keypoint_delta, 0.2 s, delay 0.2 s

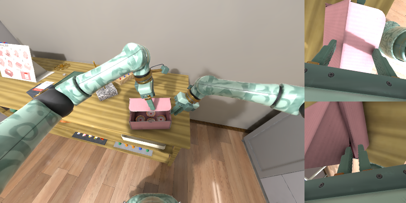R 119 438 341, -49 87 1, 87 49 0, 14. L 2 340 336, 26 97 1, -1 2 -100, 79. Base. Head 0 46. Camera 549, 0 72 69, 100 0 0

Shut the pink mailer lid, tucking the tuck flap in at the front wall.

R498529521496498499496499499 L498513500500500500500500500 B500500500 E500500
